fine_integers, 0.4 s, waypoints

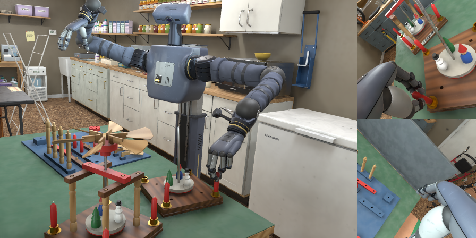R 461 -228 412, 0 0 -100, 100 0 0, 96, tips 15 -12 123, 21 106 124, 4 106 125, -13 107 122, -28 104 102. L 508 602 87, 7 2 -100, -100 5 -7, 6, tips 15 -36 124, 24 -55 125, 6 -58 125, -10 -43 57, -22 -42 52. Base. Camera 1236 1057 466, -74 -63 -24, -66 75 5
46085,-22826,41240,-22213,-22201,7,9600,1495,-1204,12306,2111,10565,12424,396,10633,12532,-1254,10668,12163,-2814,10436,10223,50846,60233,8739,-21157,22300,-463,581,1486,-3573,12393,2393,-5492,12542,611,-5816,12515,-1042,-4260,5701,-2174,-4181,5174,0,0,0

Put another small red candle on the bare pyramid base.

46111,-22842,41226,-22213,-22200,7,9600,1492,-1200,12307,2113,10562,12425,393,10631,12533,-1256,10666,12164,-2815,10434,10224,50882,60225,8093,-21158,22291,-472,0,1503,-4134,12272,2351,-5319,12489,591,-5424,12414,-1070,-4240,5635,-2166,-4181,5143,0,1,1
